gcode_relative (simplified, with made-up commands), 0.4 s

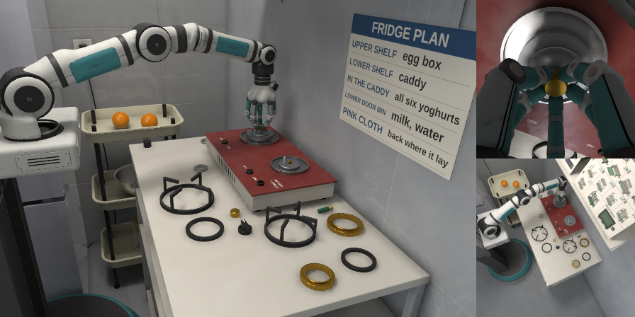R 784 160 132, 0 -1 -100, -31 -95 1, 22, tips 0 -19 146, 18 -6 147, 12 15 146, -11 15 147, -18 -6 146. Base. Camera 242 -1101 626, 31 85 -42, 94 -33 2

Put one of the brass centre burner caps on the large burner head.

G91 G1 X-0.2 Y-0.2 Z-9.0 A0.0 B0.0 C0.0 S7.6
